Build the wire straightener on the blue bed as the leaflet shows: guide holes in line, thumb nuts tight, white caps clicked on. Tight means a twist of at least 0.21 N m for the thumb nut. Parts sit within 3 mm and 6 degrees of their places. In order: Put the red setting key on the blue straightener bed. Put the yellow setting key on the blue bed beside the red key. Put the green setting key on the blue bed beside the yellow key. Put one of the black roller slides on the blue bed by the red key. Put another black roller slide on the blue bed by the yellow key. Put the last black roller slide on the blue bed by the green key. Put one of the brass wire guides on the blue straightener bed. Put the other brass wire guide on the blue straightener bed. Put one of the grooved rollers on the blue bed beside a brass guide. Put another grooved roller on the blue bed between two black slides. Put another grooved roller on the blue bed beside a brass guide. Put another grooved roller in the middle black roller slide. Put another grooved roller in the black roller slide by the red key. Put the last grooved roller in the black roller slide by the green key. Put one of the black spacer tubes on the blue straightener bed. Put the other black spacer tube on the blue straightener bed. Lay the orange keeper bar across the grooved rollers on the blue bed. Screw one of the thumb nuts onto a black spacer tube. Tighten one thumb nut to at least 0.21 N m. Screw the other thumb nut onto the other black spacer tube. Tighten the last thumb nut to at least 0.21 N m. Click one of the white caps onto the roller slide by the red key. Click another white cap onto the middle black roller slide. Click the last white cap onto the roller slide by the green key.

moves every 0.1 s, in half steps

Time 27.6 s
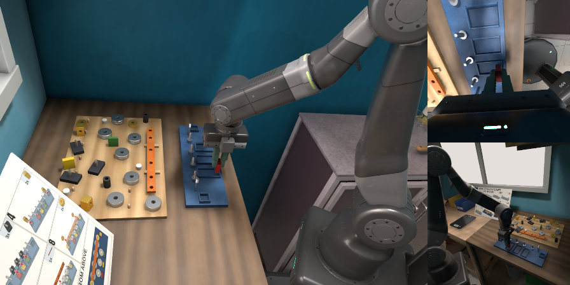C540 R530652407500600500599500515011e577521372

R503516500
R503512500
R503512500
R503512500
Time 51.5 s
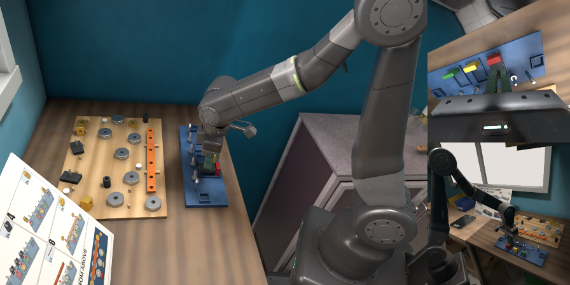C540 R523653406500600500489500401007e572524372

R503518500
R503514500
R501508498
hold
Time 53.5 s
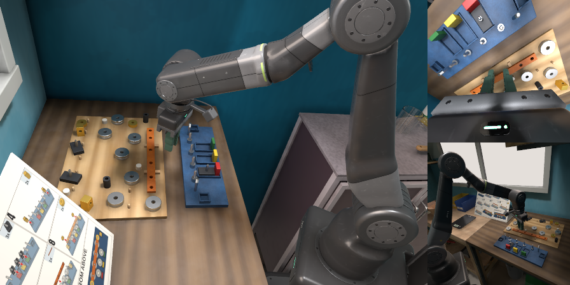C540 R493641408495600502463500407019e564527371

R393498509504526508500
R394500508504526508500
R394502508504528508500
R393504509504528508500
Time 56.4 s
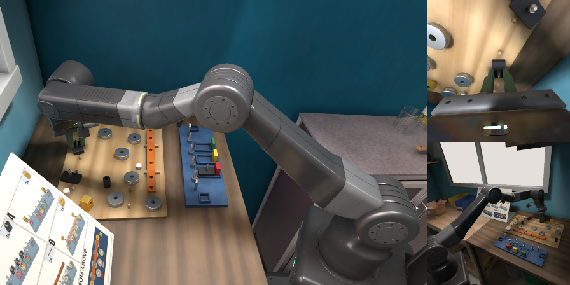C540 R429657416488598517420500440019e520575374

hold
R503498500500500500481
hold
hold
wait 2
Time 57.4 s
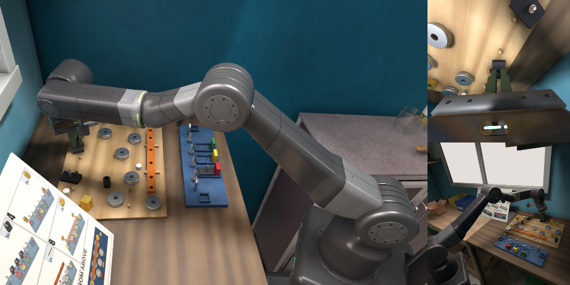C540 R429656416488598517420500440007e520575374

R510440498499498502500
R521430497500494500500
R551436498500482500500
R582450499500468500500
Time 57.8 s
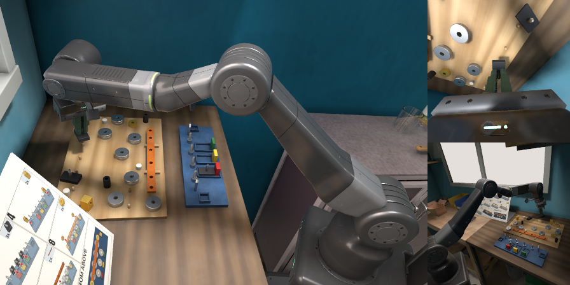C540 R437642415486598515426500432007e526564374

R601464501500462500500
R604476504500462500500
R605486505500464500500
R605488505498464499500
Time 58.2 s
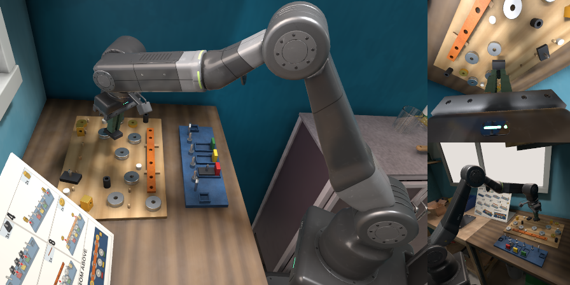C540 R458638416481598511448500415007e544543374

R607490506500462497500
R605494505501462498500
R605498505500462500500
R607500506500462500500
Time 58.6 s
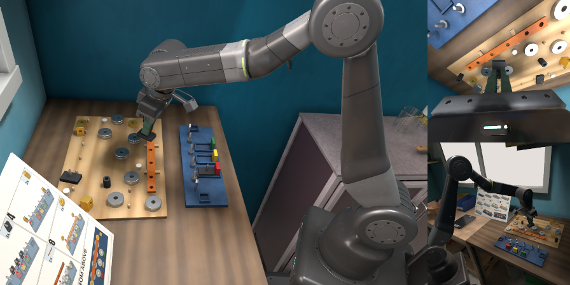C540 R481637417479598505474500403007e559531375

R607502506500462500500
R607504506501462498500
R607508506500462497500
R604510507500462497500
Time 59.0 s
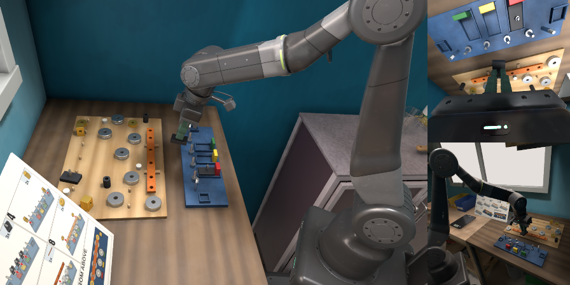C540 R503639418479598499502500400007e572524375

R599514507500464500500
R590518505500468500500
R567520504500478500500
R541520501501488498500
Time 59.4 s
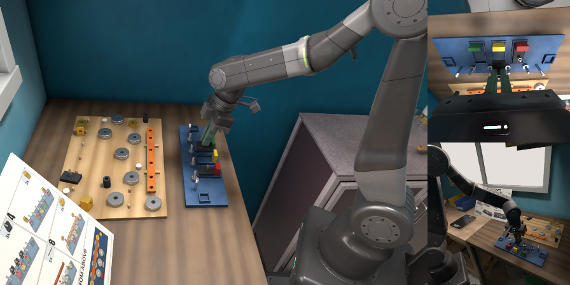C540 R520643419479598495522500402007e580521376

R518512500
R506504500500498500500
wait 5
R501498498
hold
hold
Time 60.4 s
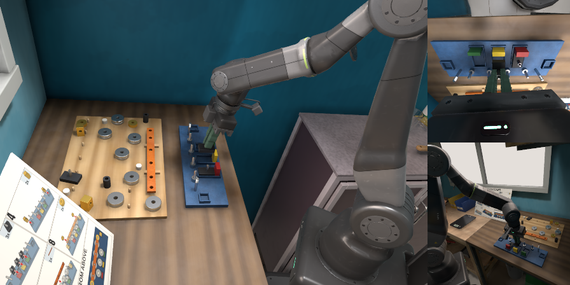C540 R521645419480598495523500403007e580521377

R501510498
R501524498
R503532500
R504532498
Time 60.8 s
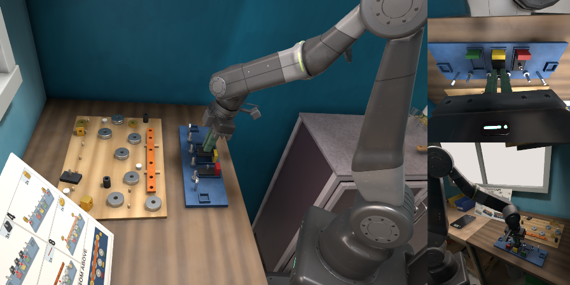C540 R521649419480598495523500403007e578523379

R504528498
R504522498
R503516500
R503514500
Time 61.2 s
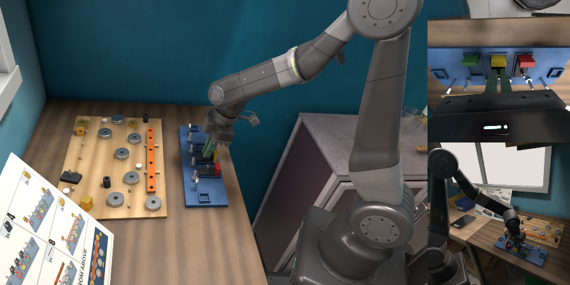C540 R521654419480598495523500403007e574524381

R501508498
hold
R501500498
hold
R501500498500498500510
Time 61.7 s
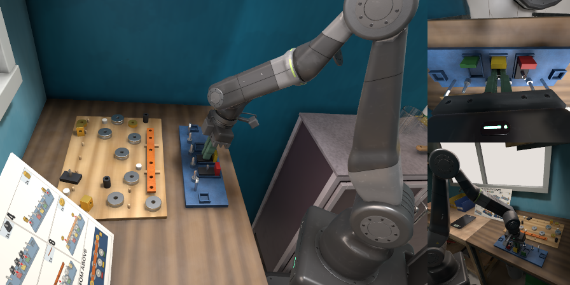C540 R521656419479598495524500403007e573525381

R501500498500498500509
hold
hold
hold
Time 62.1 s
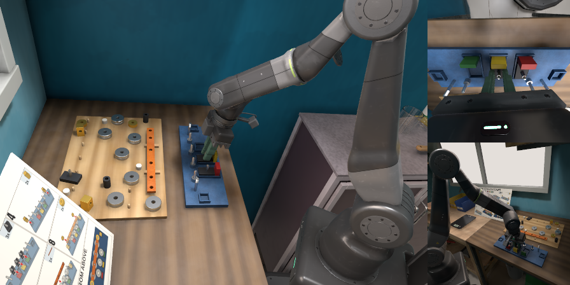C540 R521656419480598495524500403016e573525381

hold
R503496500
R503482500
R498464499500500500503
R487448494
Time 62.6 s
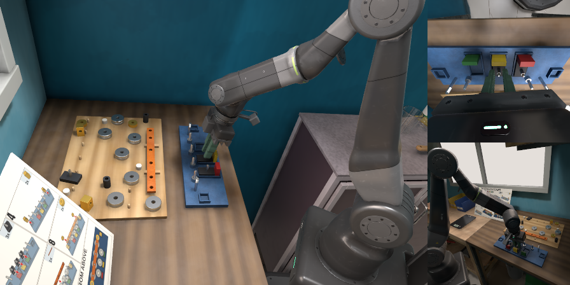C540 R521652419480598495524500403016e576524380

R470442486500502497500
R444452476501500496500
R418468467502500494500
R406484463502500494500
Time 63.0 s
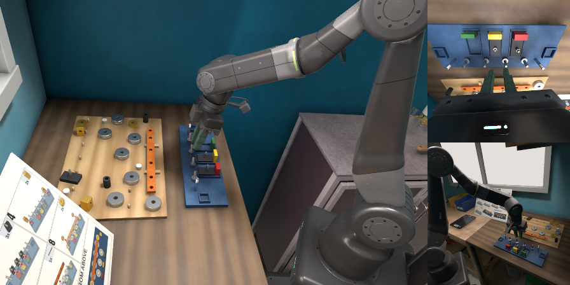C540 R510642415482598496524500403019e575523375

R404490461501500493500
R406494463501500493500
R405496464502500494500
R404498461501500496500
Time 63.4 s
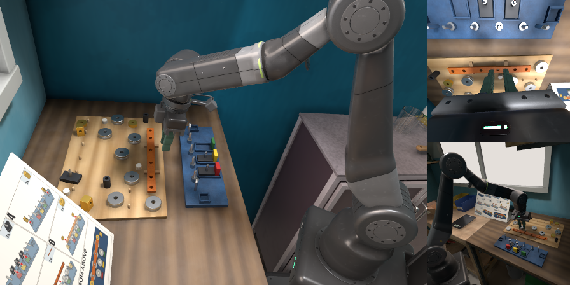C540 R489641407488599497524500403019e562529373

R406500463501500496500
R406502463501500496500
R405504464502500494500
R405506464502500494500
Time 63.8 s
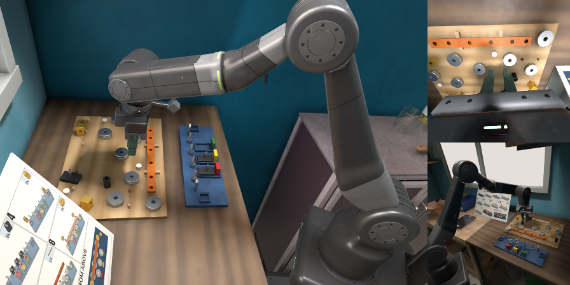C540 R468642400493600498524500403019e548539370

R406510463501500496500
R406512463501500496500
R407514464501500496500
R413518466501502496500
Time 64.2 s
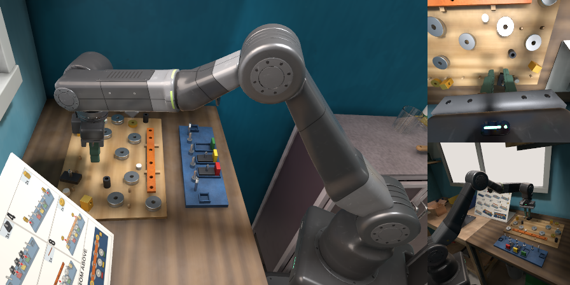C540 R448644392497600499524500403019e533554366

R425522471501500496500
R449524480500500497500
R471522488
R488512495
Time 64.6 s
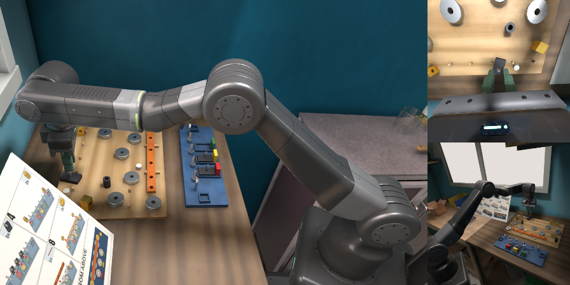C540 R435650387500600500523500403019e523568364

hold
hold
hold
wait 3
R503498503
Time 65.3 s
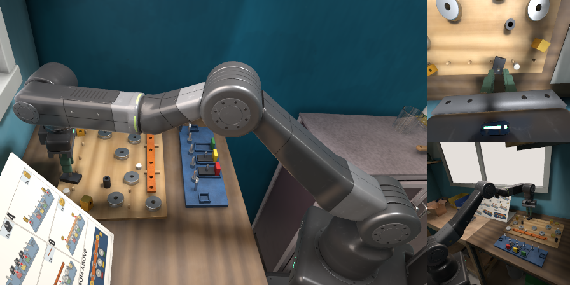C540 R435650387500600500523500403019e522569364

hold
hold
hold
R503514500
R503530500
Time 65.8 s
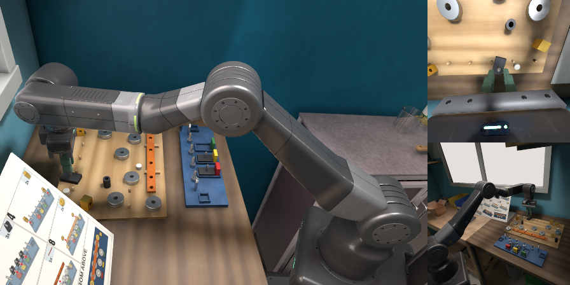C540 R435650388500600500523500403019e522569364

R503536500
R503528500
R503516500
hold
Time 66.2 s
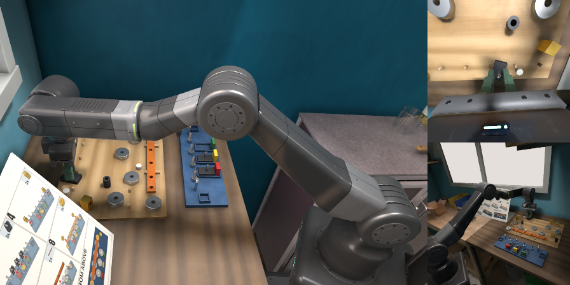C540 R435658387500600500523500403019e521571364

hold
R502498501500500500481
hold
hold
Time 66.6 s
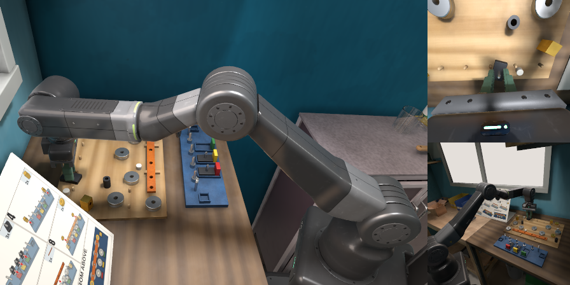C540 R435658388500600500523500403019e521572364

R503498500
hold
hold
R503494500
R503480500
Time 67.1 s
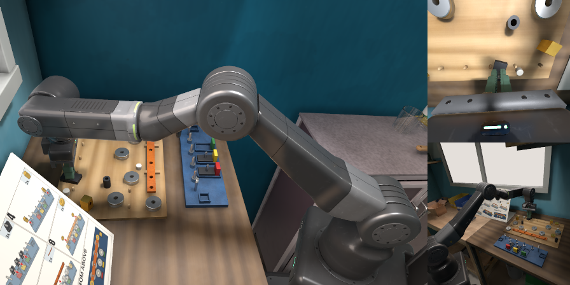C540 R435658387500600500523500403007e521571364

R506460502
R524442512500498500500
R546432526500494500500
R568440537500492500500
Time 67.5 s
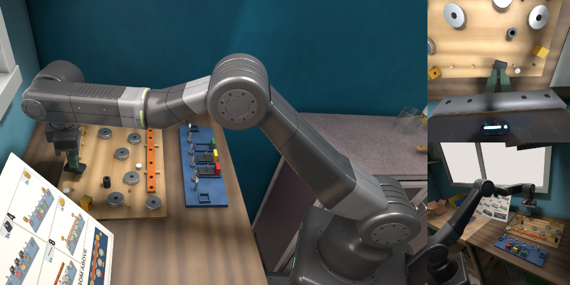C540 R438649389500600500524500403007e526563365

R583456544500492500500
R589470549501492498500
R591476550501492498500
R594482550500492500500
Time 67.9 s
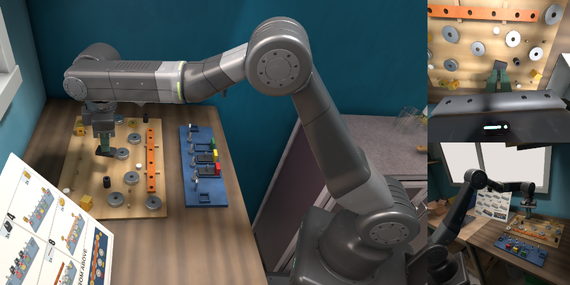C540 R457640400500600500531500405007e539547370

R594486550500492500500
R594490550500492500500
R594494550501492498500
R594496550501492498500
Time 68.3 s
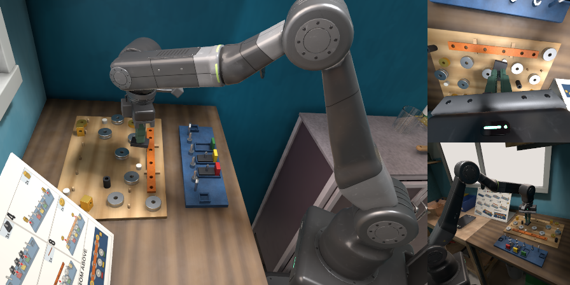C540 R475639409499600500536500407007e551537374

R594498550500492500500
R594500550500492500500
R595502549500492500500
R592506549501492498500
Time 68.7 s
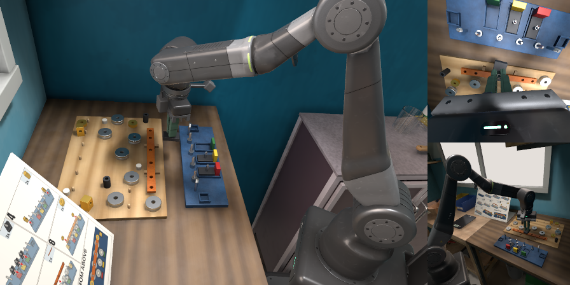C540 R497639421499600500542500409007e563530378

R592510549501492498500
R585514545501492498500
R577516539500494500500
R555520528
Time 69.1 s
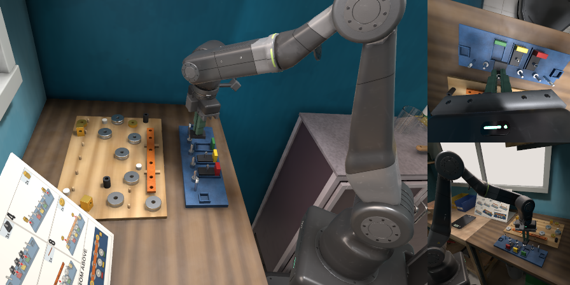C540 R515642430500600500547500412007e570527382

R533518517500498500500
R515512507
hold
hold
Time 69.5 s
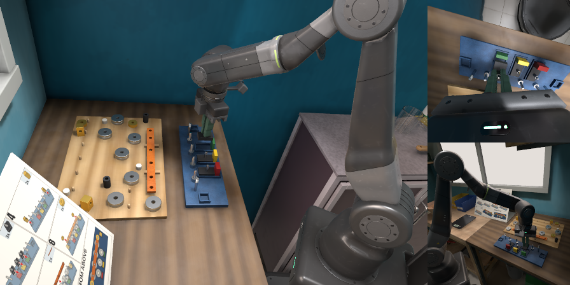C540 R520645433500600500548500412007e571527384

hold
hold
hold
R501498496
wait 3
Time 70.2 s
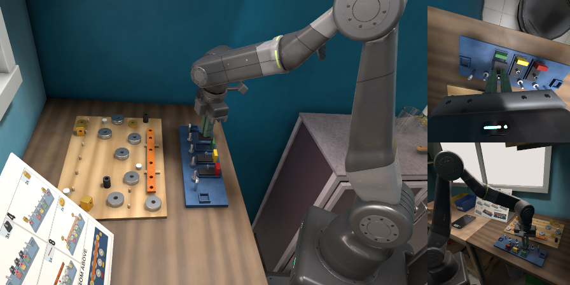C540 R519645432500600500548500412007e571527383

R500510500
R500522500
R502530501501500498500
R504532498
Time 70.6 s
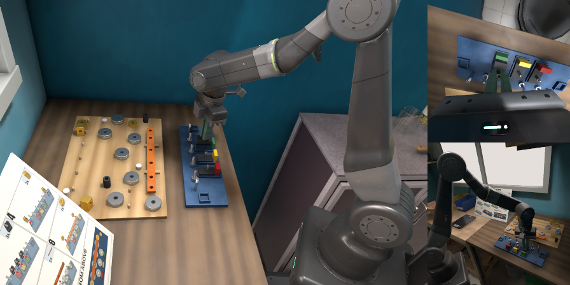C540 R519650433500600500548500412007e568528385

R504528498
R504520498
R503516500
R501514498
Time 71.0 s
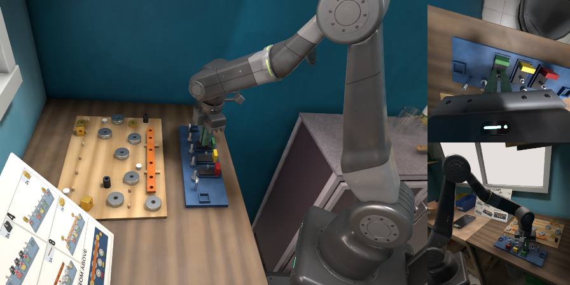C540 R520655433500600500548500412007e566530386

R501508498
R501502498
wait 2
R501500498500500500510
R501500498500500500509
hold
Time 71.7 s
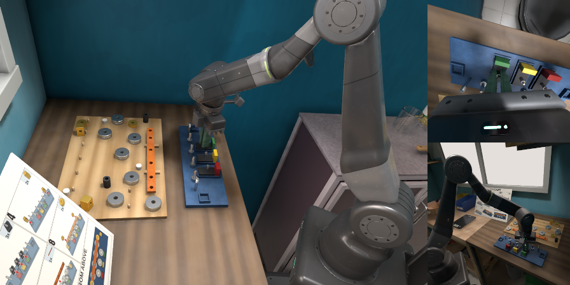C540 R520656433500600500548500412007e565531387

hold
hold
hold
R503488500
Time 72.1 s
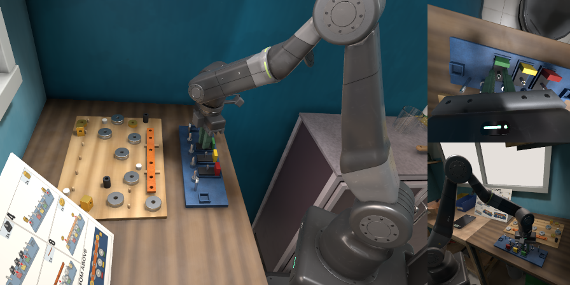C540 R520656433500600500548500412016e565531387

R501472498
R495454493500498500515
R486442483499494502500
R467446465497488503500
